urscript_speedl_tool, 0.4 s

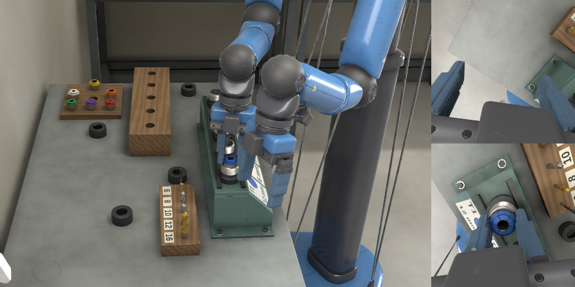R 62 781 1145, -2 99 -17, -99 0 17, 32. L 109 705 941, -12 98 -14, -50 6 86, 94. Base. Camera 947, 2 54 84, 100 -4 0

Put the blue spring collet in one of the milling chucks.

speedl(in_tool([0.001, 0.000, 0.001, 0.00, 0.00, 0.00]), a=5) # right
rq_move(140) # right
speedl(in_tool([0.000, 0.000, 0.000, 0.00, 0.00, 0.00]), a=5) # left
rq_move(0) # left
set_base([0.000, 0.000, 0.000])
